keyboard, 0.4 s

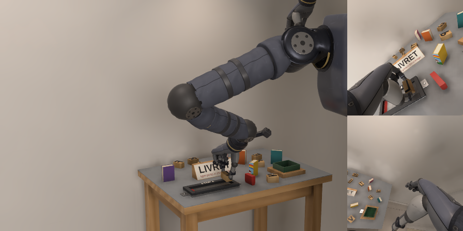R 435 38 1528, 0 100 0, -15 0 99, 96, tips 15 -12 123, 21 106 124, 4 106 125, -13 107 122, -28 104 102. L 173 490 1397, -6 99 12, 42 13 -90, 21, tips 15 -22 124, 15 -71 125, 6 -45 63, -10 -43 56, -22 -42 51. Camera 1340, -1 20 98, 100 3 0

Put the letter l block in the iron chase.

L> d3 f8 w3 j1 x15
